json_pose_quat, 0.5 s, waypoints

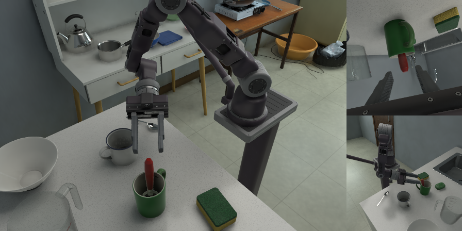R 474 -18 148, 55 78 -31, -82 58 -1, 52. Camera 722 406 669, -46 -60 -65, -78 62 -1
{"arm": {"position": [0.474, -0.018, 0.148], "rotation": [0.524, -0.374, 0.716, 0.269], "gripper": 0.052}}

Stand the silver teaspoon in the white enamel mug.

{"arm": {"position": [0.430, -0.101, 0.154], "rotation": [0.293, -0.552, 0.752, 0.210], "gripper": 0.040}}
